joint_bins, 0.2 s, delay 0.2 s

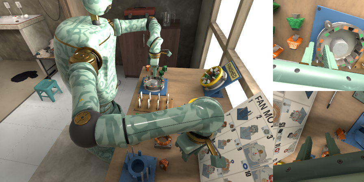R joints 97 76 -80 87 -129 115 34, 495 -511 102, 0 1 -100, -88 -48 0, 34. L joints 101 24 -94 118 119 -105 -62, 409 50 60, 0 -1 -100, -15 -99 1, 24. Torso joints 222. Base. Camera 357 -752 593, -7 76 -64, 100 4 -7

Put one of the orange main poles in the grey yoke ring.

125 104 134 129 120 134 178 79 138 150 120 147 128 137 173 78 128 128 128 128
